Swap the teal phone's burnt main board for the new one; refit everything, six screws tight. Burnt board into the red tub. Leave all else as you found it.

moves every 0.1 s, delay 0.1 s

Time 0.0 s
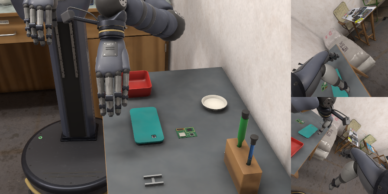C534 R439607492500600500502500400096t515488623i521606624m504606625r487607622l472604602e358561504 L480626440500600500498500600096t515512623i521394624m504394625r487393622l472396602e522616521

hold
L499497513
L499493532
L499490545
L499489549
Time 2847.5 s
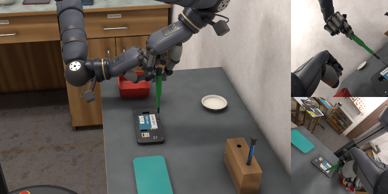C534 R512617447491599505403493476000t513538624i515563625m507545562r490543556l478542551e484541411 L513632476586549515449586508000t521456581i517452624m506456574r490460566l477462560e442594542

hold
R500501500
hold
hold
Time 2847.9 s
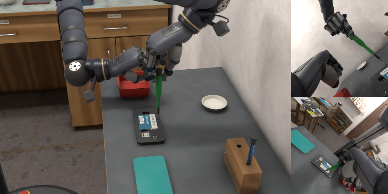C534 R512618447491599505403493476000t513538624i515563625m507545562r490543556l478542551e484541411 L513632476586549515449586508000t521456581i517452624m506456574r490460566l477462560e442594542

R500500500
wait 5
R500501500
R501502500
hold
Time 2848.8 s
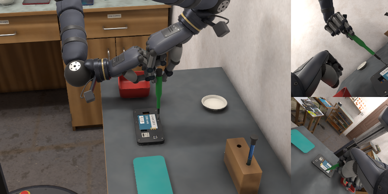C534 R512618447491599505403493477000t513538624i515563625m507545562r490543556l478542551e484542412 L513632476586549515449586508000t521456581i517452624m506456574r490460566l477462560e442594542

R500501500
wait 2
R500502500
R500504500
R500505500
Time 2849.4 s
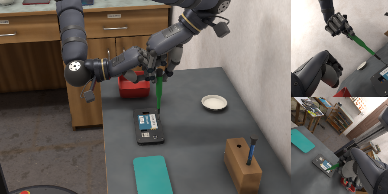C534 R512618447491599505403493477000t513539624i515563625m507545562r490543556l478542551e484542412 L512632476586549515449586508000t521456581i517452624m506456574r490460566l477462560e442594542

R500505500
R501505499500505500500
R501505499500511500500
R500505498500514500500e499502491
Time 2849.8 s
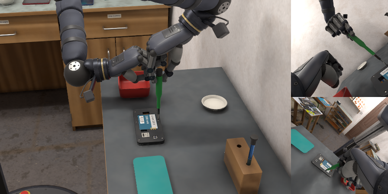C534 R512618447491599505402493481000t512539624i515563625m507545562r490543556l478542551e483542412 L512632476586549515449586508000t521456581i517452624m506456574r490460566l477462560e442594541

R500505498500514500500e498499489
R500505498500509499500e500502493
hold
hold
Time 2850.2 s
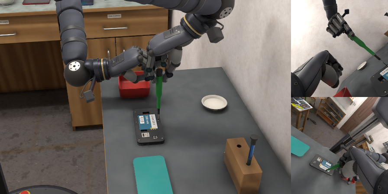C534 R512619447493599507400493497000t511539623i515563625m507545562r490543556l478542551e483542408 L512632476586549515449586508000t521456581i517452624m506456574r490460566l477462560e442594541

R501505500500500500500t506520493
hold
hold
R500505499500506500500
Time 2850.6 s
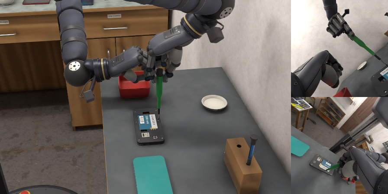C534 R512618447492599507400493497000t511539624i515562625m507545562r490543556l478542551e483542408 L512632476586549515449586508000t521456581i517452624m506456574r490460566l477462560e442594541

R500505498500512500500
R500505497500514500500t507521492
R500505498500513500500
R500505499500509500500
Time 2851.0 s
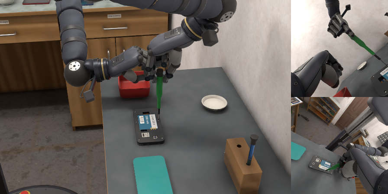C534 R512618447493599508401492512000t510539624i516562625m507545562r490543556l478542551e482543404 L512632476586549515449586508000t521456581i517452624m506456574r490460566l477462560e442594541

hold
hold
hold
R499505499500506500500
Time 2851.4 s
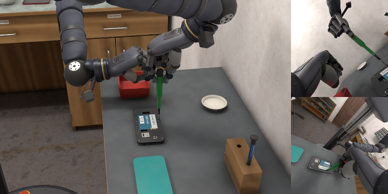C534 R512618447494599508402492518000t511538624i515562625m507545562r490543556l478542551e482543402 L512632476586549515449586508000t521456581i517452624m506456574r490460566l477462560e442594541

R499505497500512500500t508521492
R499505497500514500500
R499505498500513500500e496500486
R500505499499509500500
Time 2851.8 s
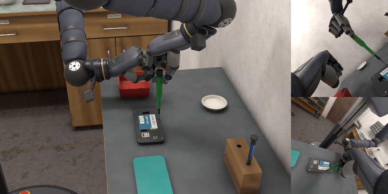C534 R512618446495599510406492532000t512538624i515562625m507545562r490543556l478542551e480544398 L512632476586549515449586508000t521456581i517452624m506456574r490460566l477462560e442594541

hold
R500505500
hold
hold
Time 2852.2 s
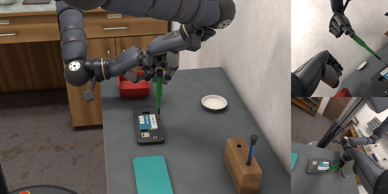C534 R512618446496599509408493538000t512538624i515562625m507545562r490543556l478542551e480543395 L512632476586549515449586508000t521456581i517452624m506456574r490460566l477462560e442594541

R500504499t508521491
R500502500
R500501501
R500500502
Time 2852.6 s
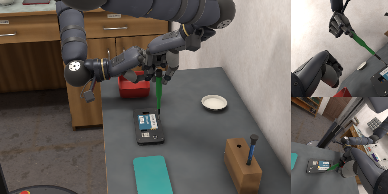C534 R512618446496599509408493538000t515538624i515563625m507545562r490543556l478542551e480543395 L512632476586549515449586508000t521456581i517452624m506456574r490460566l477462560e442594542

R500498501
R500496500t503521492
R499496500500500499500
Rt501521492
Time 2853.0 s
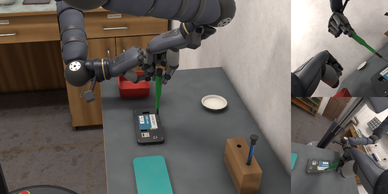C534 R512617446496600509408493538000t517538624i515563625m507545562r490543556l478542551e480543395 L513632476586549515449586508000t521456581i517452624m506456574r490460566l477462560e442594542

hold
R500501500
hold
Rt500521492
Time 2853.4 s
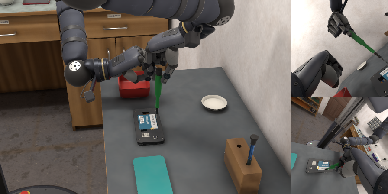C534 R512617447496600509408493538000t517538624i515563625m507545562r490543556l478542551e480542394 L513632476586549515449586508000t521456581i517452624m506456574r490460566l477462560e442594542

hold
hold
hold
hold
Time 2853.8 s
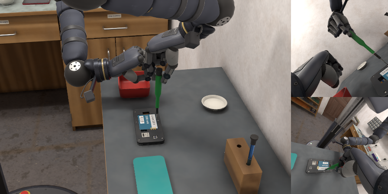C534 R512617447497600509408493538000t516538624i515563625m507545562r490543556l478542551e480542394 L513632476586549515449586508000t521456581i517452624m506456574r490460566l477462560e442594542

hold
hold
Rt500521491i504478491
hold
hold
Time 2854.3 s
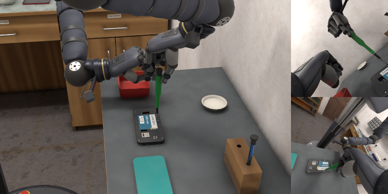C534 R512617447496600509408493538000t514538624i515562625m507545562r490543556l478542551e480542394 L513632476586549515449586508000t521456581i517452624m506456574r490460566l477462560e442594542

hold
hold
hold
hold
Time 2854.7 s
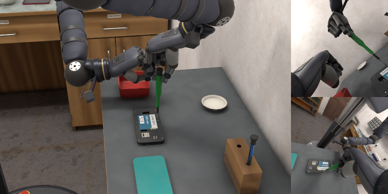C534 R512617447496600509408493538000t513538624i515562625m507545562r490543556l478542551e480542394 L513632476586549515449586508000t521456581i517452624m506456574r490460566l477462560e442594542

hold
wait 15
R500500500
Rt504522491i504479492
hold
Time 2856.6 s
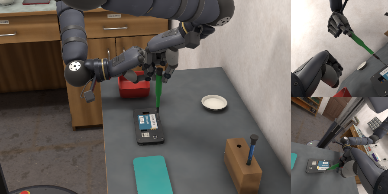C534 R512617447497600509408493538000t513538624i516562625m507545562r490543556l478542551e480542394 L513632476586549515449586508000t521456581i517452624m506456574r490460566l477462560e442594542

hold
hold
hold
hold
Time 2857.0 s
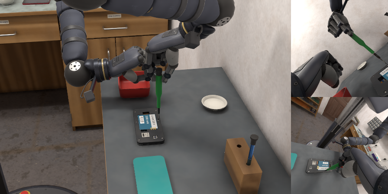C534 R512617447496600509408493538000t512538624i518562625m507545563r490543556l478542551e480542394 L513632476586549515449586508000t521456581i517452624m506456574r490460566l477462560e442594542

Rt506521492
hold
hold
hold
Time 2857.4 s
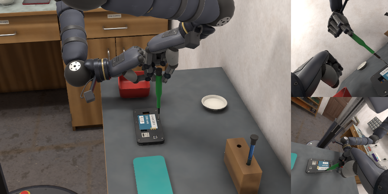C534 R512617447496600509408493538000t513538624i518562625m507545563r490543556l478542551e480542394 L513632476586549515449586508000t521456581i517452624m506456574r490460566l477462560e442594542

hold
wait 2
Rt506521491i501479492
hold
hold
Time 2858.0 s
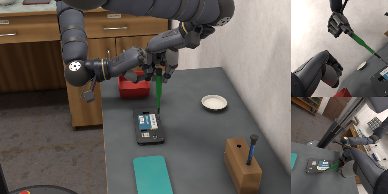C534 R512617447496600509408493538000t514538624i518562625m507545563r490543556l478542551e480542394 L513632476586549515449586508000t521456581i517452624m506456574r490460566l477462560e442594542

hold
hold
hold
hold
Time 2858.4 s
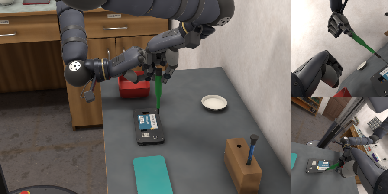C534 R512617447496600509408493538000t515538624i517563625m507545563r490543556l478542551e480542394 L513632476586549515449586508000t521456581i517452624m506456574r490460566l477462560e442594542

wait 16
R500500501501500500500
R500500501502500500500
R500501501502500500500
hold
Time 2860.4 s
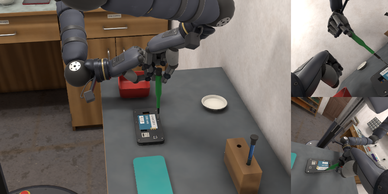C534 R512617447497599511408493538000t515538624i517563625m507545563r490543556l478542551e479543394 L513632476586549515449586508000t521456581i517452624m506456574r490460566l477462560e442594542

hold
hold
R500500500
hold
hold
R500500500
hold
R500500500
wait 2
R500501500
R500502500
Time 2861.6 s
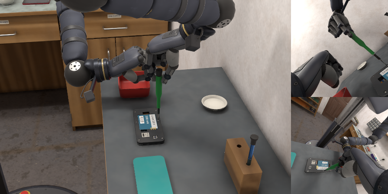C534 R512618447497599511408493538000t515538624i517563625m507545563r490543556l478542551e479543394 L513632476586549515449586508000t521456581i517452624m506456574r490460566l477462560e442594542

R500502500
hold
hold
R500503499
R501504499
